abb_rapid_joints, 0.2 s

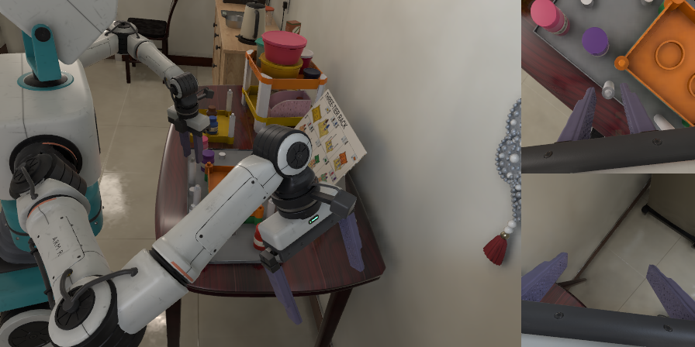R joints 122 85 -91 102 -102 105 -89, 427 -546 1110, 33 -26 -91, -94 -22 -27, 128. L joints 96 43 -101 115 -99 84 103, 440 186 891, 15 9 -98, 51 -86 0, 40. Torso joints 344. Base. Camera 94 -864 1626, 41 71 -58, 90 -42 12
T_ROB_R: MoveAbsJ [122.2,84.7,-91.3,102.0,-101.6,104.7,-89.0], vmax, fine, tool0;
T_ROB_R: g_MoveTo 128.0;
T_ROB_L: MoveAbsJ [95.5,43.1,-100.9,115.2,-99.2,84.1,103.4], vmax, fine, tool0;
T_ROB_L: g_MoveTo 39.8;
Set_torso [344.4];
Set_base [0.0,0.0,0.0];

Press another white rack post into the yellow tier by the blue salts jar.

T_ROB_L: MoveAbsJ [92.3,42.6,-102.6,114.5,-103.1,81.5,104.2], vmax, fine, tool0;
Set_base [0.2,0.0,0.0];
